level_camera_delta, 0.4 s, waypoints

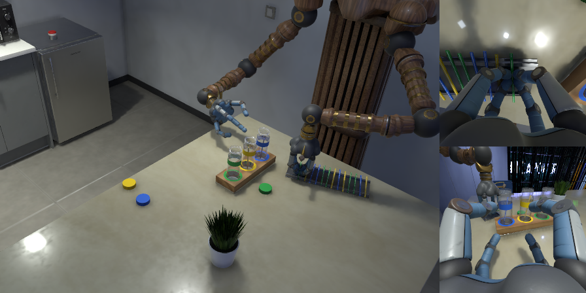R 135 994 1566, 53 0 -85, -60 70 -38, 97, tips 0 -58 179, 59 0 179, 0 58 179, -59 -1 179. L 409 1101 1386, 0 100 0, -89 0 -46, 7, tips 0 14 177, 14 -2 178, 1 -13 177, -13 2 177. Base. Camera 1123, 3 58 81, 100 -6 0

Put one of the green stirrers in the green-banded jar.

R500500500500500500501t500499499i500501499m500501500r500500500 L494455498493503505493t500493496i490504495m497508496r508497496 B500500500
